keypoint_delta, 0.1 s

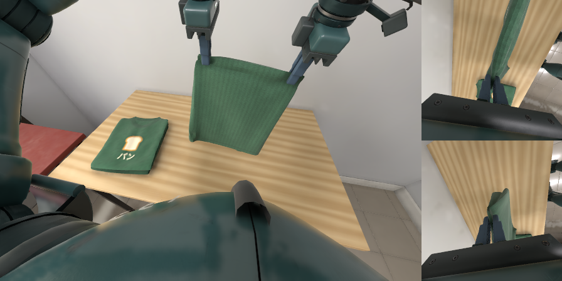R 204 166 346, -2 96 26, -21 25 -94, 8. L -11 141 400, 3 97 25, -19 25 -95, 7. Base. Head 12 50. Camera 578, 0 77 64, 100 0 0

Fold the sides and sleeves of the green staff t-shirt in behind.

R506501498486499500488497508 L504488498495498507494500498 E499499
